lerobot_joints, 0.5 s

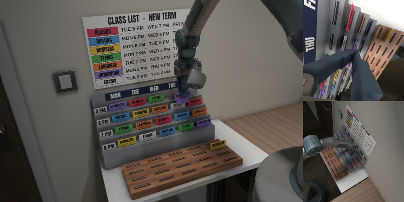R joints 12 47 86 0 39 -92, 682 -136 218, 15 -3 -99, -98 16 -15, 1. Torso joints 383. Camera -75 431 591, 81 -43 -39, -49 -87 -7
{"j1.pos": 11.7, "j2.pos": 46.7, "j3.pos": 85.9, "j4.pos": 0.0, "j5.pos": 38.6, "j6.pos": -92.2, "grip.pos": 1, "t1.pos": 383.1}

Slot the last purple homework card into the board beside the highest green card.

{"j1.pos": 11.7, "j2.pos": 55.2, "j3.pos": 68.0, "j4.pos": 0.5, "j5.pos": 45.4, "j6.pos": -92.5, "grip.pos": 0, "t1.pos": 383.1}
